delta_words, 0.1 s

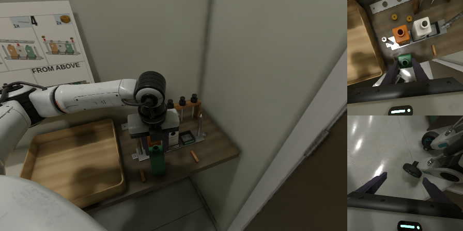R 160 884 -428, -29 94 20, 11 -18 98, 128. L -59 440 348, -4 99 17, 97 0 23, 46. Base. Head 32 40. Camera 1368, 0 64 77, 100 0 0

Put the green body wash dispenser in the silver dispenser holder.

R right 0 L left 1 down 28 away 4 tipaway 0 open 30 B500500500
